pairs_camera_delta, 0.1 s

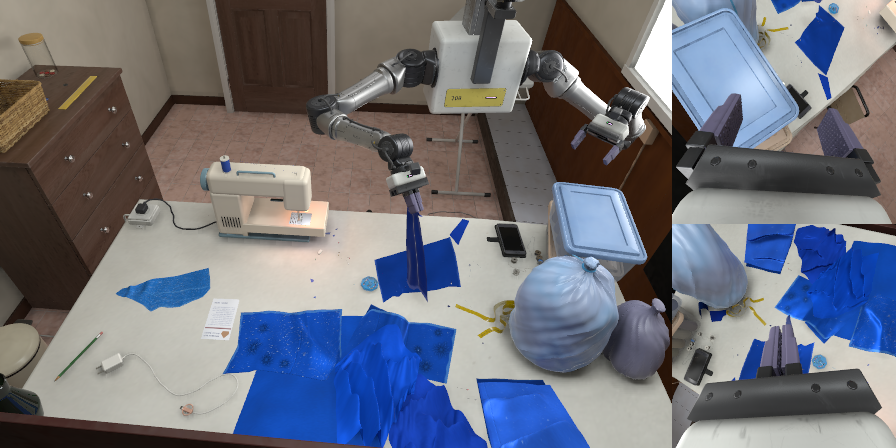R 217 -43 1238, 32 95 -2, -91 30 -30, 2. L 768 -219 1378, -58 80 15, -60 -54 59, 94. Base. Camera 1186, -1 -73 -69

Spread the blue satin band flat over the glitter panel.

R: position x=-1 y=+0 z=+0 grip=-2 | L: position x=-1 y=+0 z=+0 | base forward=-2 left=-28 turn_left=+0.1
